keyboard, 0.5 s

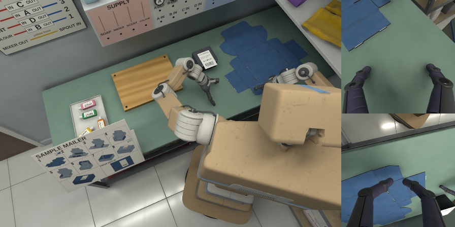R 453 1119 596, -24 93 26, -96 -20 -17, 19, tips 0 -18 146, 0 18 147. L 206 1159 596, 54 84 -8, -14 0 -99, 126, tips 0 73 145, 0 -71 146. Base. Camera 1173, -4 93 38, 100 4 0

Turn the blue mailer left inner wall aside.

L> d81 r19 w45 q21 thumb 0 10 -6 index 0 -10 -6
